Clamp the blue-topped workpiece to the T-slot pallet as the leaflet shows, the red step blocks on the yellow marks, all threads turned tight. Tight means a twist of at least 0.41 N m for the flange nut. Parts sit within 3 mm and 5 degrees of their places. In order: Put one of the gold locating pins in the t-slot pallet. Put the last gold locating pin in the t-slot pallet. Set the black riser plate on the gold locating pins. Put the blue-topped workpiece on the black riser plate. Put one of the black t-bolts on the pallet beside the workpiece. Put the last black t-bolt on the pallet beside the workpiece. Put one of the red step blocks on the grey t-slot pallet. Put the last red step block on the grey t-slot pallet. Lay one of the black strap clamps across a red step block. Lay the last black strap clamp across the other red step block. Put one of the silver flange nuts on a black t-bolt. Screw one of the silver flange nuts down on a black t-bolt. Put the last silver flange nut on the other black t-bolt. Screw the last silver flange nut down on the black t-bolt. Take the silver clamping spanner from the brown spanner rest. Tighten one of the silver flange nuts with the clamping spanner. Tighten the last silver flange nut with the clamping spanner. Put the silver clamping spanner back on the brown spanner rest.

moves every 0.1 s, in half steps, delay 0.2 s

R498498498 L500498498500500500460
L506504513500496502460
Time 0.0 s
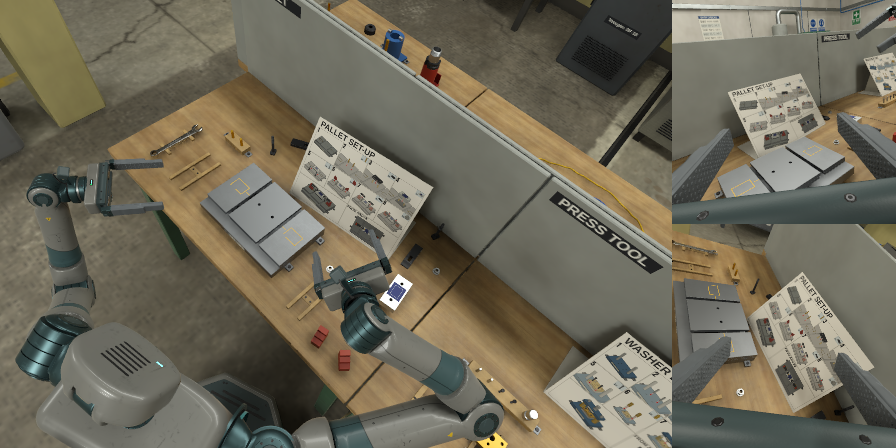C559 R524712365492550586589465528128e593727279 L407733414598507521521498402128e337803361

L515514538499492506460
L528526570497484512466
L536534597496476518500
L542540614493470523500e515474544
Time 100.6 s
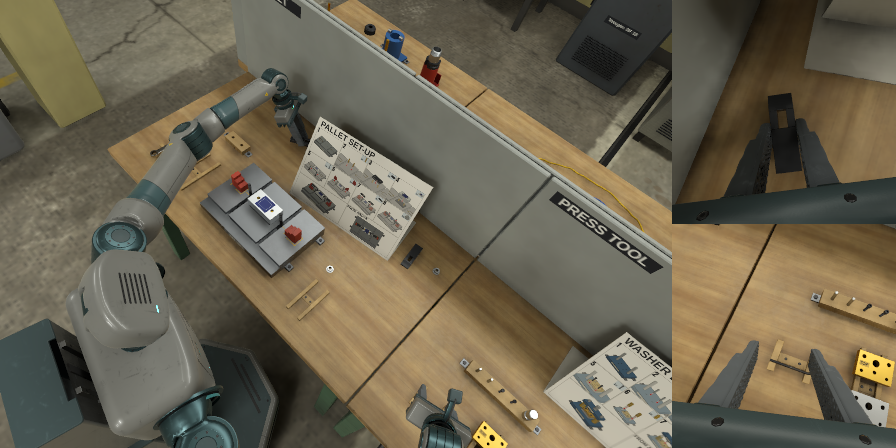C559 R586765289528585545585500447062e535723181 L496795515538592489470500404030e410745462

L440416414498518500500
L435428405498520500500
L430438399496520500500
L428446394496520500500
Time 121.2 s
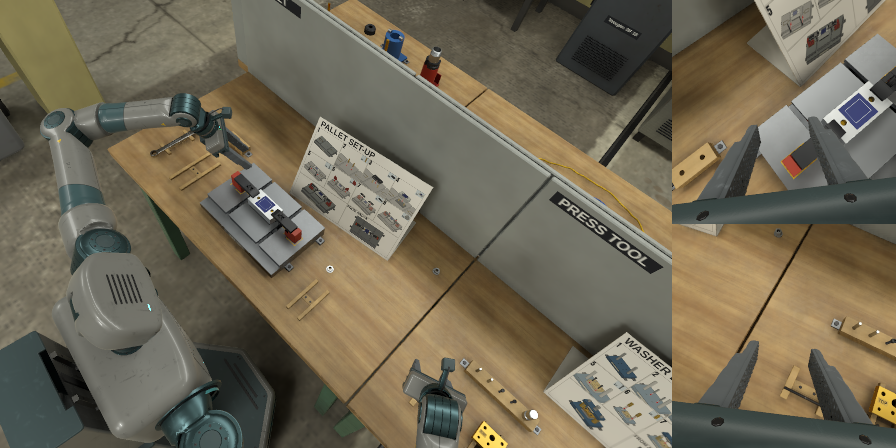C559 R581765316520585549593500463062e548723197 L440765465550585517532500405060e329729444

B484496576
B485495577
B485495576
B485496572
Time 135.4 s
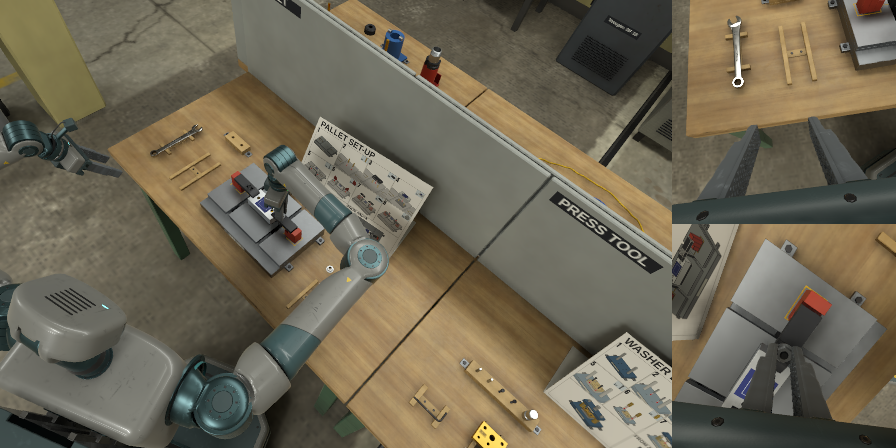C559 R483781423499600501467500406016e537724358 L355765448538585538571500429060e263729375

R502502496500500500512
hold
R502500496
hold
R500496496500482500500
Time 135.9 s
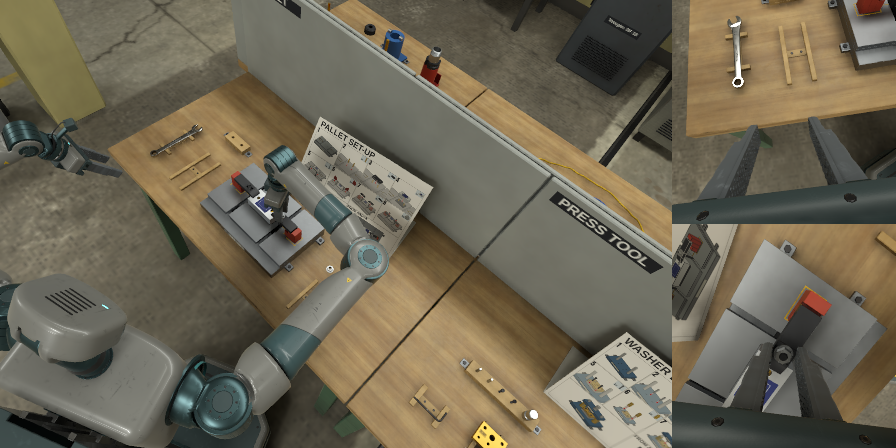C559 R483781423499600501466500406028e538725357 L355765448538585538571500429060e263729375

R502496498500440500500e498492504
R502496498500398498500
R502496498500370498500
R500496498500362500500
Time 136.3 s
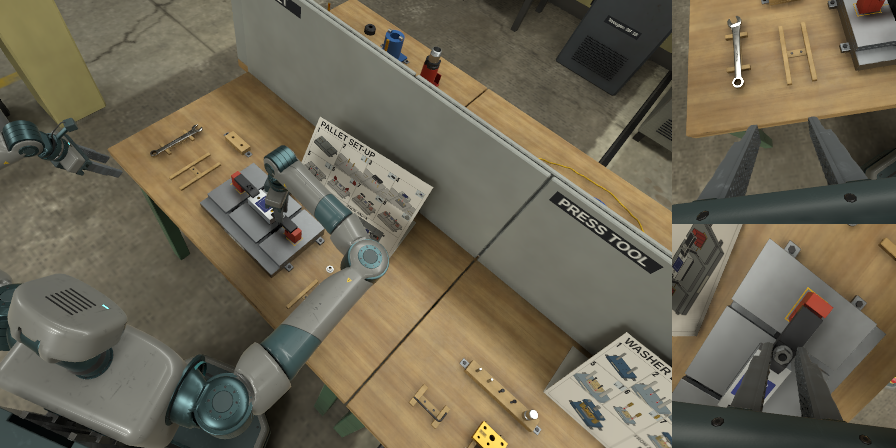C559 R483781423500600500494500400028e538724357 L355765448538585538571500429060e263729375

R500496496500360500500
R500498496502358500500
R500498496502358500500
R502498498502358500500
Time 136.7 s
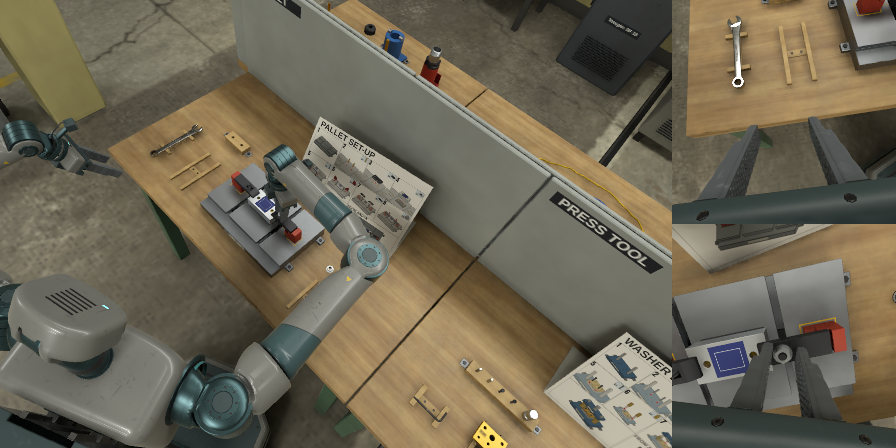C559 R483781423500600500568500427028e537723358 L355765448538585538571500429060e263729375

R502498498500358500500
R502498498500358500500
R500498498500358500500
R500498498502360500500
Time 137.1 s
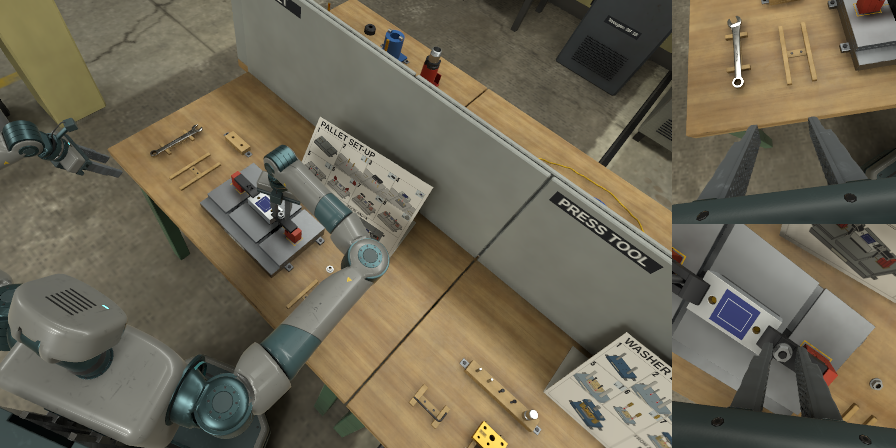C559 R483781423500600500600500502028e537723358 L355765448538585538571500429060e263729375

R500498498502360500500
R500498496502360500500
R500498496500358498500
R502498496500358498500
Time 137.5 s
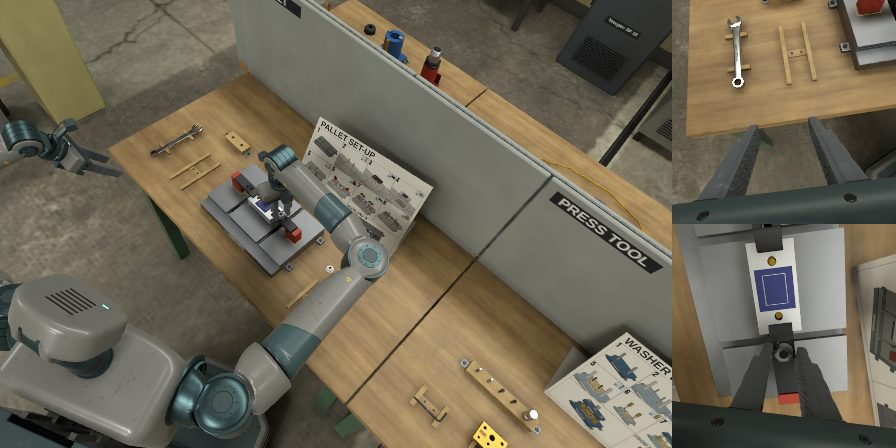C559 R483781423499600500574500567028e538724357 L355765448538585538571500429060e263729375

R502498498500358498500
R502498498500358500500
R500498498500358500500
R500498496500358500500e498494500
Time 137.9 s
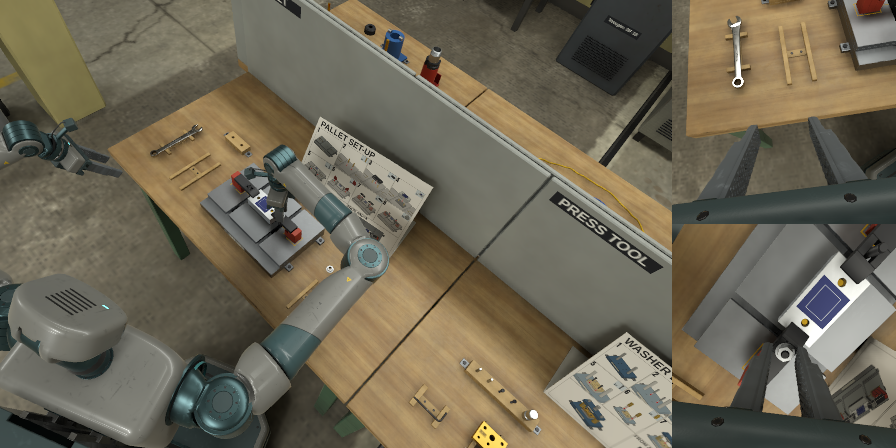C559 R483781423500600500489500599028e537724358 L355765448538585538571500429060e263729375

R500498496500360500500
R500498498500360500500
R500500498500360500500
R500500498500358500500
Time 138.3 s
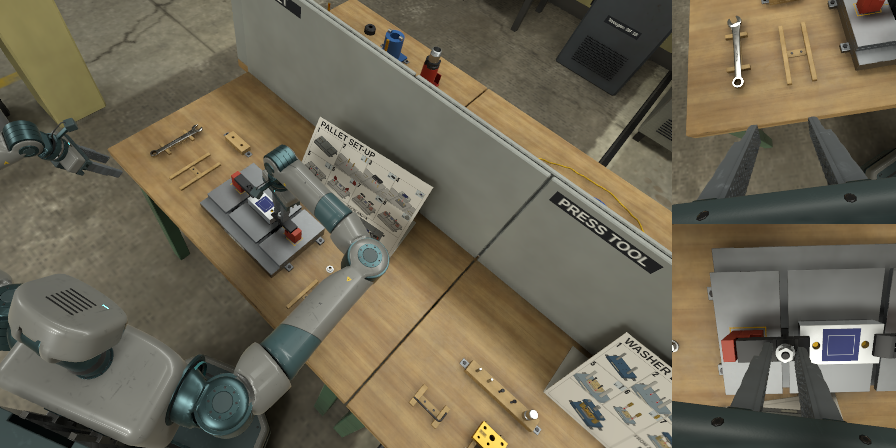C559 R483781423500600500426500567028e538723357 L355765448538585538571500429060e263729375

R502500496502368500472
R502498496502408500500
hold
hold
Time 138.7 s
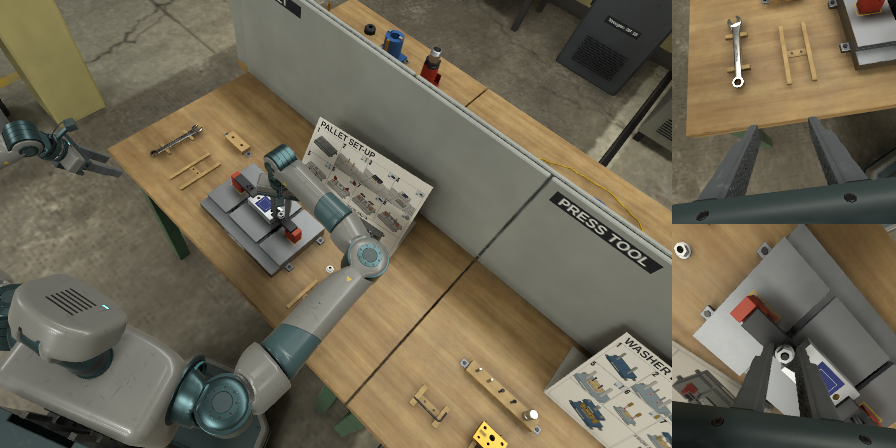C559 R483781423499600501401499488016e538723357 L355765448538585538571500429060e263729375

R500498498500508498500
R500498498500550498500
R500498498500594500500
R502498496500626502500
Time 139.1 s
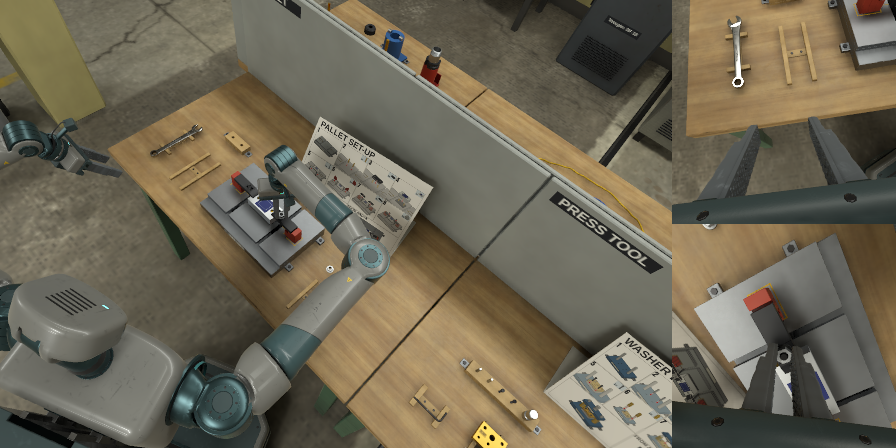C559 R483781423500600501401500490016e538723357 L355765448538585538571500429060e263729375

R502498496500638502500
R502498496500640502500
R502498496498640500500
R502498496498642500500
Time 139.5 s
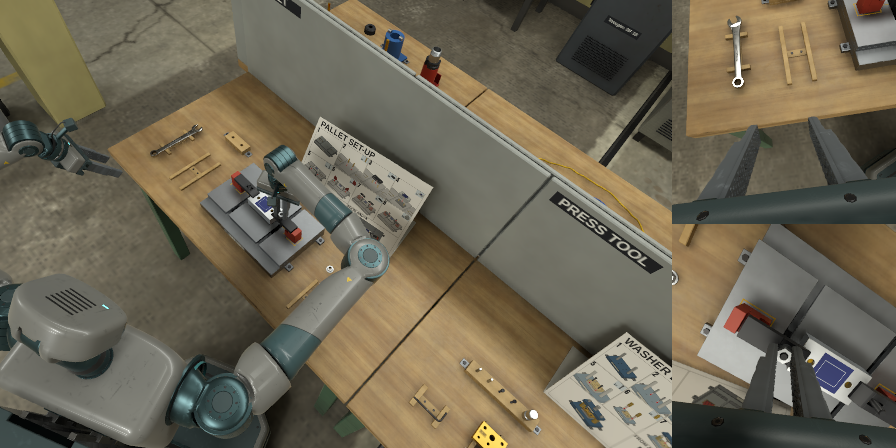C559 R483781423499600501415499553016e538724357 L355765448538585538571500429060e263729375

R502498496498642500500e495496505
R502498496500642500500
R502498496500642500500
R500498496500642500500
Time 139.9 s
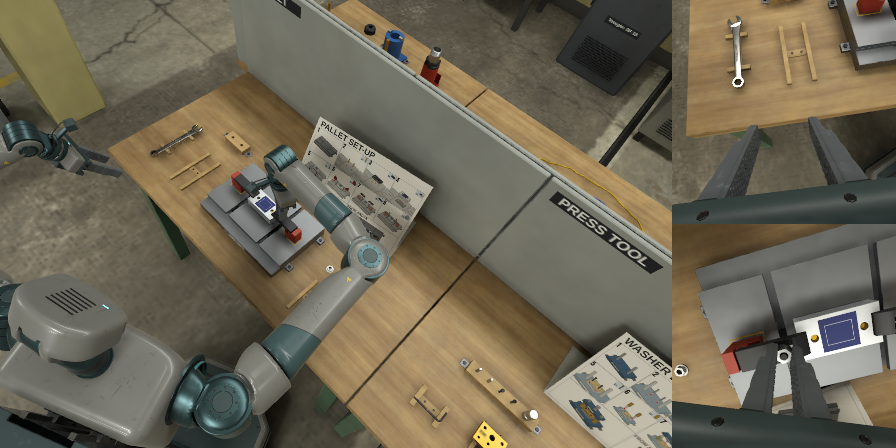C559 R483781423500600500482500598016e538723357 L355765448538585538571500429060e263729375

R500498498500642500500
R500498498500642500500
R502498498500640500500
R502498496500640500500
